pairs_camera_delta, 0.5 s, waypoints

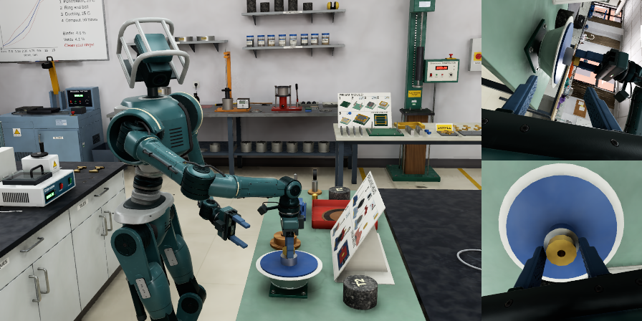R 154 285 1556, 3 97 25, 1 -25 97, 49. L 14 260 1705, 65 36 -67, 10 -91 -39, 70. Base. Camera 1564, -3 -97 -25

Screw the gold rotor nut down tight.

R: position x=+0 y=+1 z=+0 rotation rx=+0.0 ry=-0.8 rz=-0.1 | L: position x=-1 y=+0 z=+0 | base forward=+0 left=+0 turn_left=+0.0
